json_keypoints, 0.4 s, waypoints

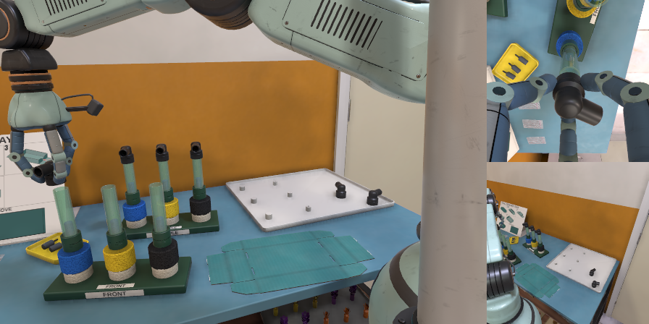R 480 469 241, 1 -2 -100, -71 70 -2, 28, tips 0 -22 146, 20 12 146, -18 11 146. Base. Camera -154 449 406, 82 -50 -28, -53 -85 -3
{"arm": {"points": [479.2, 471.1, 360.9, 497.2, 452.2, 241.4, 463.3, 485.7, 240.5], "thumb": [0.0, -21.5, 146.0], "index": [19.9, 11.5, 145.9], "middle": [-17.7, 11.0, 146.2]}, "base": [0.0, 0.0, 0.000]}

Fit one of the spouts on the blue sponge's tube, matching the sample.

{"arm": {"points": [477.3, 466.7, 352.2, 489.9, 453.1, 232.5, 466.7, 476.1, 231.9], "thumb": [0.0, -12.8, 142.3], "index": [10.3, 5.0, 141.5], "middle": [-7.7, 5.3, 141.9]}, "base": [0.0, -0.1, 0.000]}
